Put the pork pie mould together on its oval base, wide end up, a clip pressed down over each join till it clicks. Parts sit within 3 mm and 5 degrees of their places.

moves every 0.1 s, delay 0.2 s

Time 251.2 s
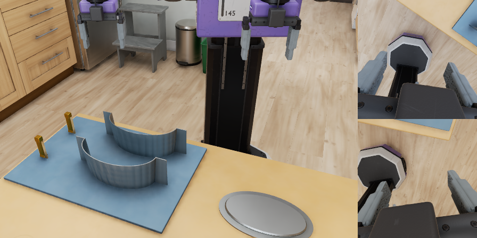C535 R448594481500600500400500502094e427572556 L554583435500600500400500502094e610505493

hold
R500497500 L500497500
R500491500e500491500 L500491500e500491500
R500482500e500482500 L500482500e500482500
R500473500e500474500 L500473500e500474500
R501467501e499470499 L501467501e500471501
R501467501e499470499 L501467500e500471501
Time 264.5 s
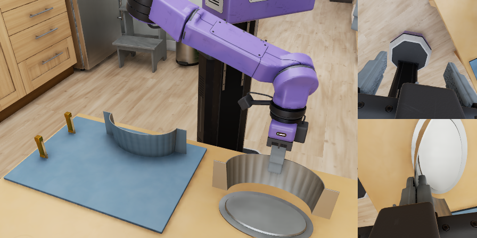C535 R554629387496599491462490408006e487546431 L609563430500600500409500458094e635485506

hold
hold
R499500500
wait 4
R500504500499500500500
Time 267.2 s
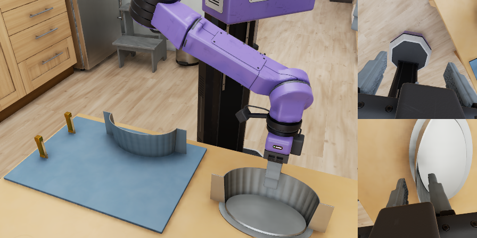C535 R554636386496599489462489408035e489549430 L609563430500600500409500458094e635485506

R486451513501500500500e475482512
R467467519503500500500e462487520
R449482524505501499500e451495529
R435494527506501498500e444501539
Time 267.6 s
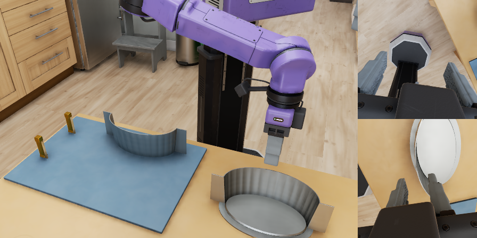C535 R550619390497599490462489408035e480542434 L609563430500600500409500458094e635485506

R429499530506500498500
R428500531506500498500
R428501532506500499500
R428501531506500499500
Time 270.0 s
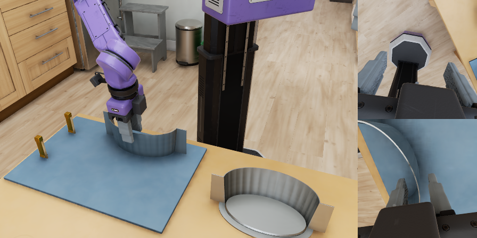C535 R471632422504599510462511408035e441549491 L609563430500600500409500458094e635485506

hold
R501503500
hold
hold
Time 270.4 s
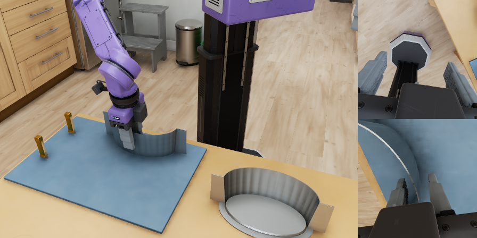C535 R471637423504599510462511408035e442549490 L609563430500600500409500458094e635485506

R500500500500500500465
hold
hold
hold
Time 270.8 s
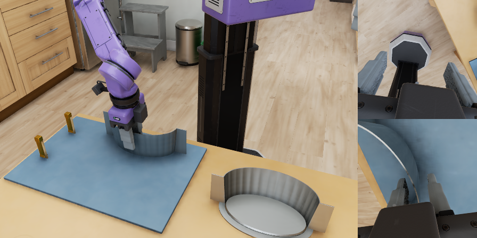C535 R472637423504599510462510408017e442549489 L609563430500600500409500458094e635485506

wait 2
R500494500
R500485500
R500467500
R501450501
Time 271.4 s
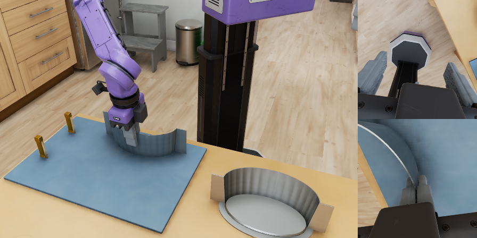C535 R471637423504599510462510408006e442549490 L609563430500600500409500458094e635485506

R501438500
R504435497
R514446487
R526461475
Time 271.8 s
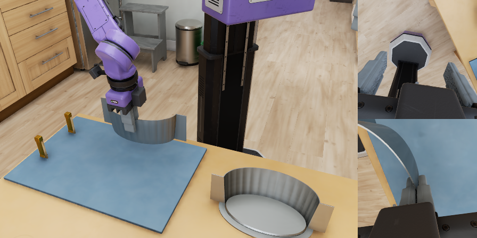C535 R472623423504600509462510408006e441548494 L609563430500600500409500458094e635485506

R541478459
R551490449
R557497443
R559500442
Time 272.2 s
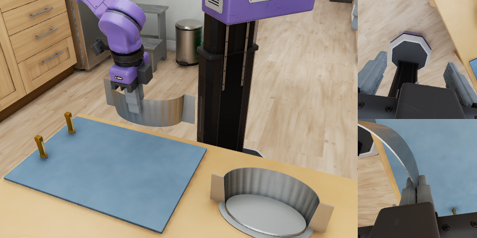C535 R478608416504599510462510408006e442545487 L609563430500600500409500458094e635485506

R559500442
R559500442
R559500441
R559500441e555498440
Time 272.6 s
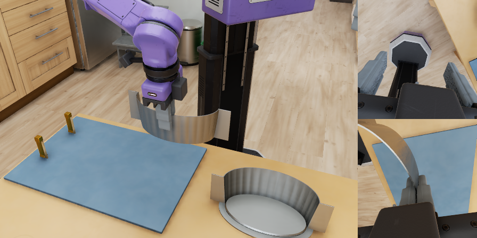C535 R497607397504599511462511408006e451543462 L609563430500600500409500458094e635485506

R559500441e562500445
R559500442e568503450
R559500442e577503456
R556502445e583506464
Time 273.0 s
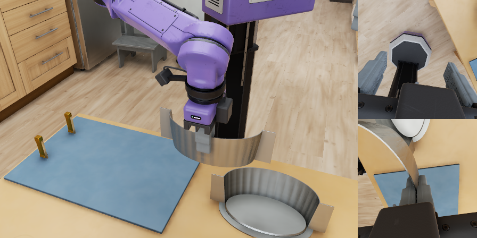C535 R517608378504599511462512408006e469542441 L609564430500600500409500458094e635485506

R547512457
R535521472
R520524487
R509519496
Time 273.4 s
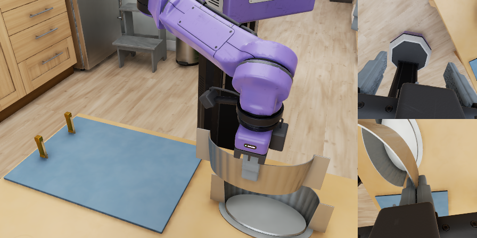C535 R538610359504599511462512408006e501545427 L610563430500600500409500458094e635485506

R501511500
hold
hold
R500500500
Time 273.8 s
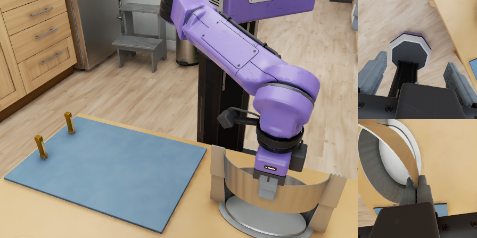C535 R542616357504599510462511408006e504547426 L609563430500600500409500458094e635485506

hold
hold
R500507501
R501515502
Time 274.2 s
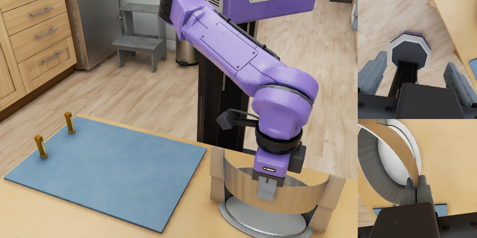C535 R541616357504599510462510408006e504548427 L609563430500600500409500458094e635485506

R501529503
R501538503
R501542504
R502540504
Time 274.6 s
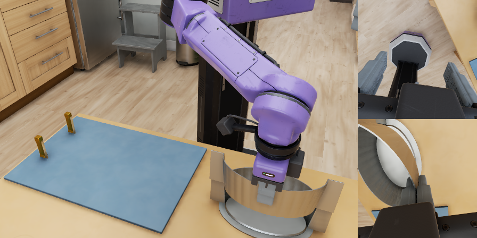C535 R542620357504599510462511408006e505549427 L609563430500600500409500458094e635485506

R502532504
R502523505e503514502
R502514504
R501508504
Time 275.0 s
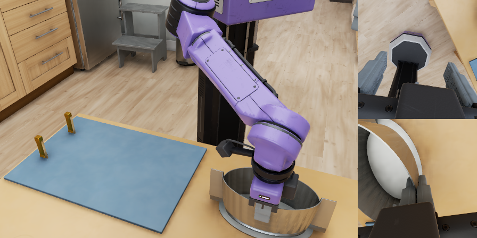C535 R542634358504599510462511408006e508555427 L609563430500600500409500458094e635485506

R500504502
R501502501500501500529
hold
hold
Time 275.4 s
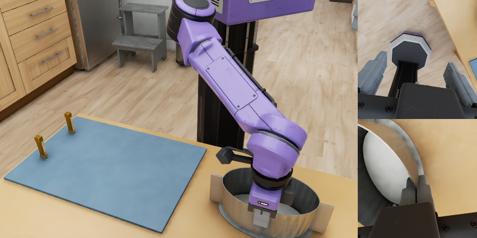C535 R542638360504599510462510408006e508558428 L609563430500600500409500458094e635485506

R500500501
hold
hold
hold
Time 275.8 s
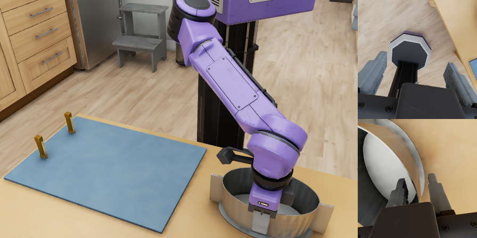C535 R543638360504599510461510409035e508558428 L609563430500600500409500458094e635485506

R500494499
R499486499
R499469497
R496454497
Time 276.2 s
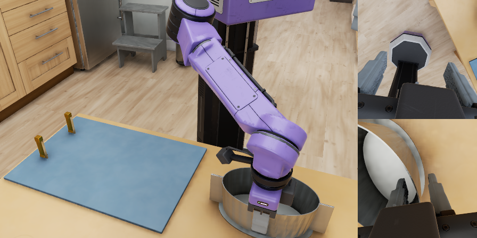C535 R543638360504599510461510409035e508558428 L609563430500600500409500458094e635485506

R489448499
R478452506
R460468516499500501500e446484511
R444483525
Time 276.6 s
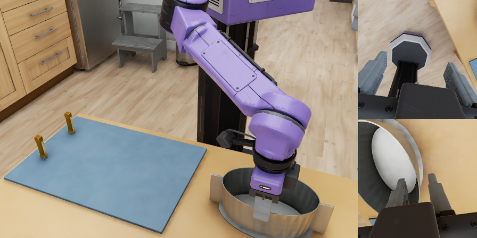C535 R541626359504599509461510408035e503551427 L609563430500600500409500458094e635485506

R432495532
R428499535499500500500
R427500537
R427500538499500501500
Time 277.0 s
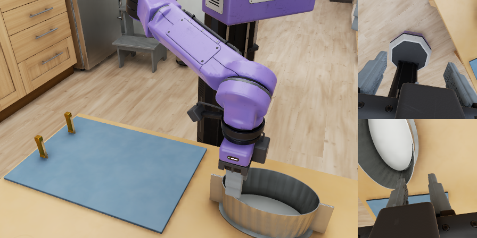C535 R526617365503600508461508408035e483546432 L609563430500600500409500458094e635485506

R427500537
R427501537499500501500
R426502537
R426501537499500501500
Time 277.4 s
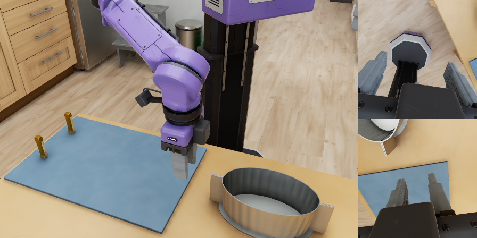C535 R502617377503600506461506408035e462544447 L609563430500600500409500458094e635485506

R426500536
R426500536499500501500e474500551
R427501536e479497549
R427501536499500501500
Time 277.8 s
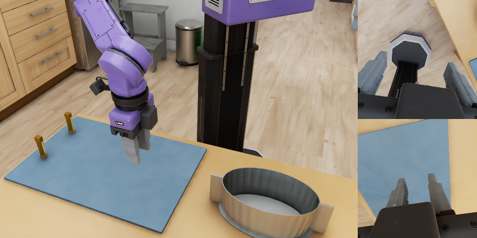C535 R477617389502600504461504408035e449545464 L609563430500600500409500458094e635485506

R427500536499500501500
R428500536
R428500536499500501500
R428501536499500501500
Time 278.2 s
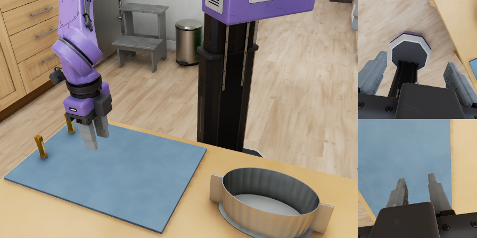C535 R452618400502600503461503408035e443544480 L609563430500600500409500458094e635485506

R429501535498500501500
R432505534
R444514529499501501500
R457523522
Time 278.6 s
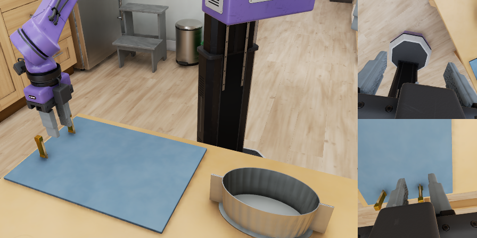C535 R428618412501600501461501408035e441544492 L609563430500600500409500458094e635485506

R473525513
R485520507
R494511503
hold
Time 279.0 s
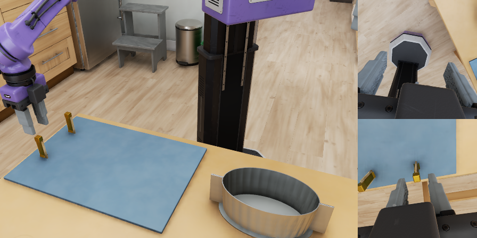C535 R411624420501600500460501408035e441546495 L609563430500600500409500458094e635485506

hold
hold
hold
R501506500500499501500
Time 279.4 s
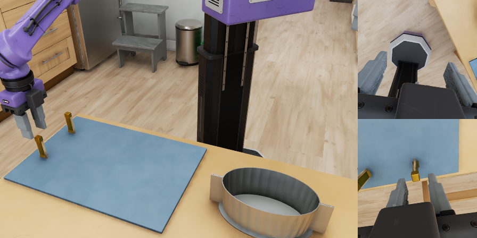C535 R410627421500600500460500408035e441547495 L609563430500600500409500458094e635485506

R502511501499498501500
R502517502
R501518502
R501515501
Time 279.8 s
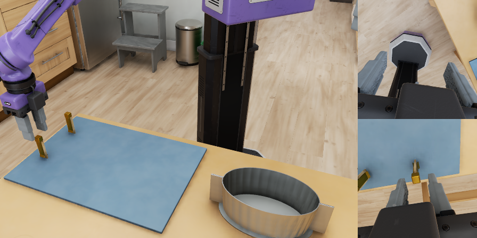C535 R410629421500600500461500408035e441547495 L609563430500600500409500458094e635485506

hold
R501503500
hold
R500500501500500500465
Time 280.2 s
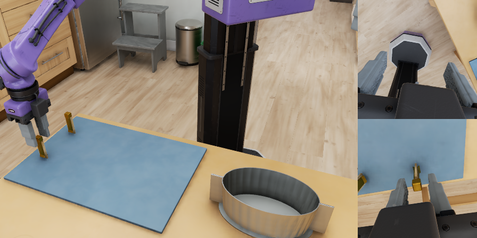C535 R410634421500600499462499408035e441548494 L609563430500600500409500458094e635485506

hold
hold
hold
hold
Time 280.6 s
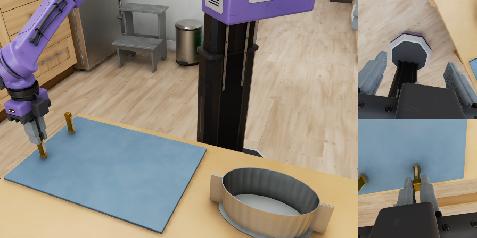C535 R410634422500600499462499408013e441548494 L609563430500600500409500458094e635485506

hold
R500494500
R500486500
R500470500e499498509
R501455500
R503443500
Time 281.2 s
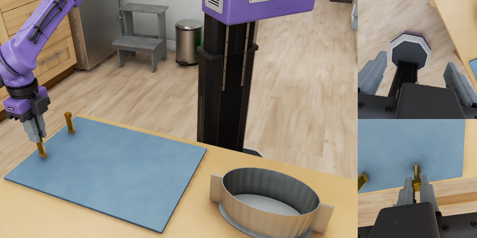C535 R410630422500600499462499408013e441547495 L609563430500600500409500458094e635485506

R506441499
R521452494
R539466486
R558482479
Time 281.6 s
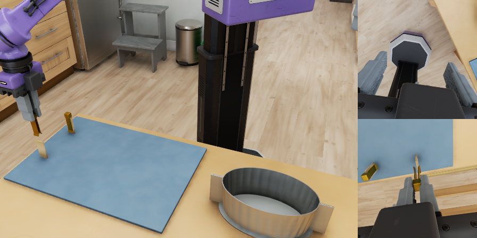C535 R411613421499600499462499408013e441545499 L609563430500600500409500458094e635486506

R570492475
R577498473
R580500473
R580500473
